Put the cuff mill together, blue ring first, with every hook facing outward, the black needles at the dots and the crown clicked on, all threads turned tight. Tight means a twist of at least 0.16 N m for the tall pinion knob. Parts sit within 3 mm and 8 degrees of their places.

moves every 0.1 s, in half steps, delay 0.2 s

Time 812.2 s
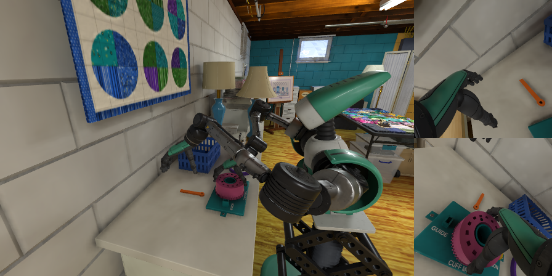C520 R524619436498600500404498529096t517476617i521615618m504614620r487611620l471608600e572552508 L475589411500600500596500472096t515511623i521395624m504395625r487394622l472397603e543559333

R500500500t499499499i500501499m500502499r500502498l500503498
Rt502497498i500501499m500502498r500502498l500503498
R500496500t500495496i500505496m500506495r500506495l500506495
R500478500t496491490i499512489m500511490r500513490l499512489
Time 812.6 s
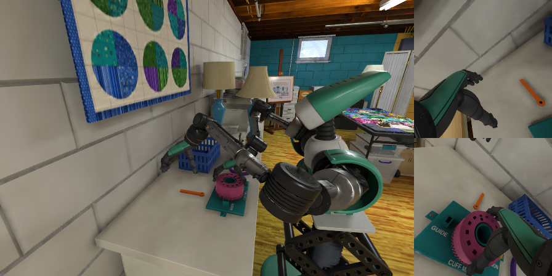C520 R524619436499600500404499529096t516473616i522619616m504618619r487614618l471611598e572553509 L475589411500600500596500472096t515511623i521395624m504395625r487394622l472397603e543559333

R500460500t497491490i499510491m500511491r500516487
R500454500t500495494r500511491
R502458499i500502499l499505495
R500468500l499504495
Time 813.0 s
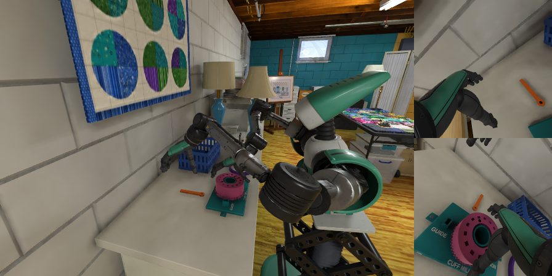C520 R524612436499600500404499529096t514464606i521629607m504629609r487630605l471621588e574551509 L475589411500600500596500472096t515511623i521395624m504395625r487394622l472397603e543559333

R500482500
R500492500
hold
hold
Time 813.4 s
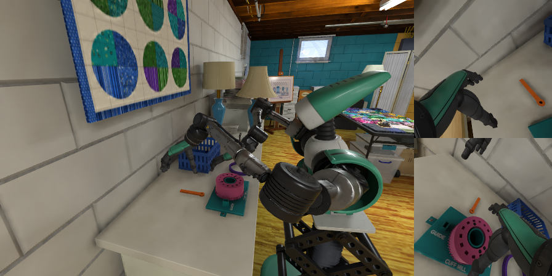C520 R524608436499600500404499529096t515463606i521630607m504630608r487631605l469625584e575549509 L475589411500600500596500472096t515511623i521395624m504395625r487394622l472397603e543559333

hold
R500494500 L502494499
R502484499e496508505 L502482499e496506501
R503470501e494512509 L502468499e495504503
R503456501499500503500e497504507 L503456501501500502500e495494506
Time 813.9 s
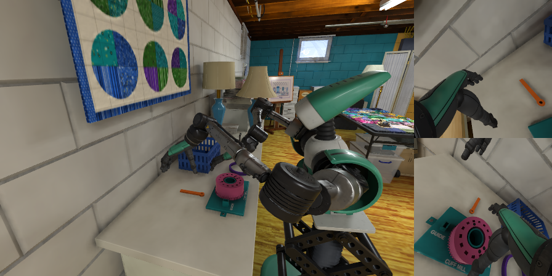C520 R524607436499600500404499529096t515463606i521630607m504630608r487631605l469625583e574550510 L475588411500600500596500472096t515511623i521395624m504395625r487394622l472397603e542560333

R502448499e498500504 L504448499e497488509
R502448499e499494503 L502448499e497482509
R502454499e502490499 L500454500e501478512
R500460500e503484498 L500460500e501476509
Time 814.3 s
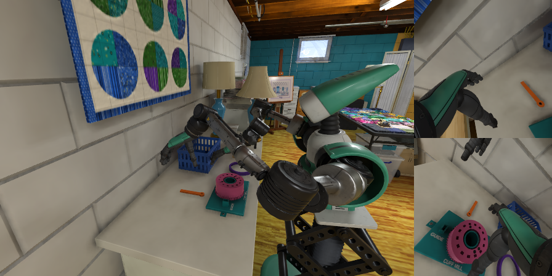C520 R525596435497600500404498529096t515463606i521630607m504630608r487631605l469625583e574550510 L475577411499600501596501472096t515511623i521395624m504395625r487394622l472397603e542558335

R500470500e503486498 L500468500e503478508
R500464500e503484498 L500464500e503476508
R499454498e505480497 L500454500e502470511
R500456500e505478497 L500456500e502470511
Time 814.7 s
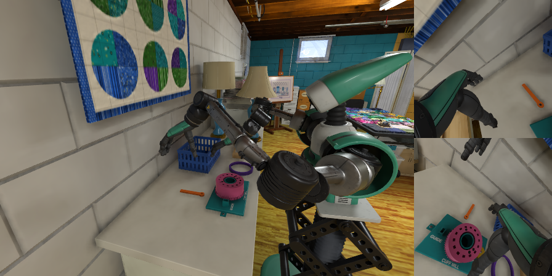C520 R525589435498600500404498529096t515463606i521630607m504630608r487631605l469625583e575546510 L475570411499600500596501472096t515511623i521395624m504395625r487394622l472397603e542552337

R500456500e505480497 L500458500e502470511
R500454500e504482495 L498456501e501472512
R500458500e504486495 L498460501e501474512
R500462500e504490495 L500464500499500498500e501476512
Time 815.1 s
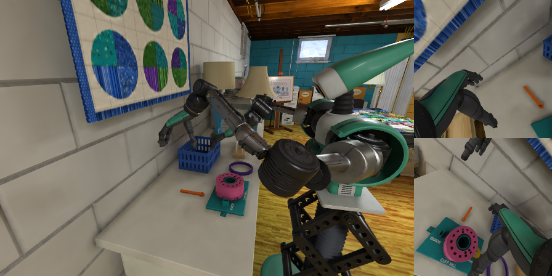C520 R525579435498600500404498529096t515463606i521630607m504630608r487631605l469625583e576542509 L475560411499600501596501472096t515511623i521395624m504395625r487394622l472397603e542546339

R500466500499500498500e503494493 L500466500e501478512
R499476498e501504494 L498476501e499490513
Re500520493 Le497506509
R498500501
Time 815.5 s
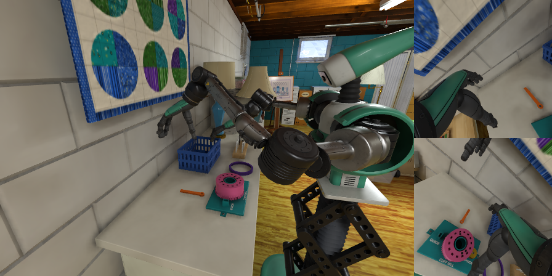C520 R524571435498600499404499529096t515463606i521630607m504630608r487631605l469625583e576541508 L475552411500600500596500472096t515511623i521395624m504395625r487394622l472397603e542542342

R498498501
hold
hold
hold
